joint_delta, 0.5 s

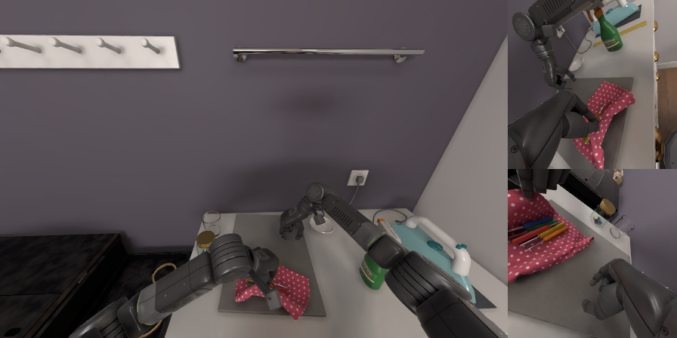R joints 67 21 -56 57 81 -81 -56, 578 -125 283, -1 -14 -99, 12 98 -14, 17, tips 15 25 124, 15 69 125, 6 43 74, -10 40 66, -21 39 60. L joints 45 19 -54 121 36 -92 28, 378 -20 318, -1 1 -100, -72 69 1, 0, tips 13 -40 126, 18 -49 125, 6 -45 63, -10 -43 56, -22 -42 51. Torso joints 327. Base. Camera 95 3 821, 89 4 -45, 4 -100 0

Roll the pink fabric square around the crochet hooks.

R500500500501500500500499t500500500i500500500m500500500r500501499l500500500 L514501514492518498491500t504480493i502516493m500500500r500500500l501501501 B500500500
